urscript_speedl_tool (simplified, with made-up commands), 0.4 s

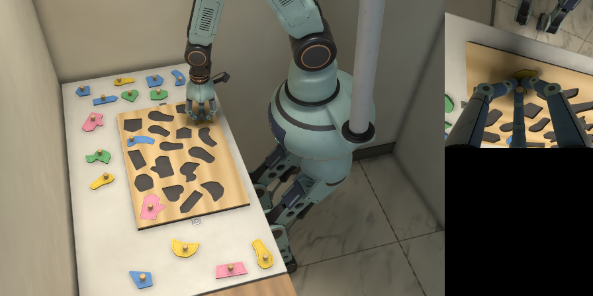R -65 1073 1113, 1 100 0, 1 0 -100, 8, tips 0 -11 146, 11 7 146, -11 6 146. Base. Camera 1103, 0 74 67, 100 0 0

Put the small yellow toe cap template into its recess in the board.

speedl(in_tool([0.000, 0.000, -0.002, 0.00, 0.00, 0.00]), a=5)
rq_move(236)
set_thumb([0.000, -0.030, 0.013])
set_index([0.037, 0.021, 0.020])
set_middle([-0.036, 0.020, 0.018])
set_base([0.000, 0.000, 0.000])
